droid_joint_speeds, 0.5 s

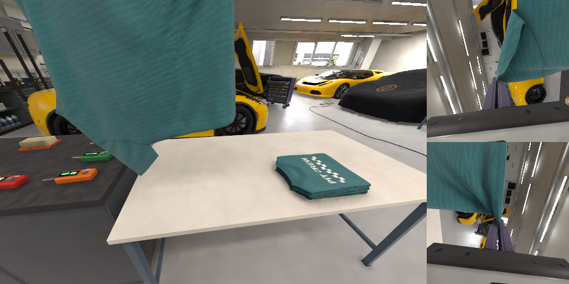R joints 153 7 -93 56 82 -66 -41, 549 3 802, 98 18 -9, 9 2 100, 4. L joints 144 39 -65 38 -124 75 92, 548 529 827, 96 26 -10, -10 -2 -100, 3. Torso joints 343. Base. Head 7 29. Camera 161 12 539, 87 11 -48, 12 -99 0

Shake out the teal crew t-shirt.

[0.05, 0.29, 0.11, 0.29, 0.15, -0.20, -0.10, 0.99, 0.08, 0.02, -0.02, 0.31, 0.01, 0.39, 0.23, 1.00, 0.000, 0.000, 0.000, 0.000, 0.00, 0.00]
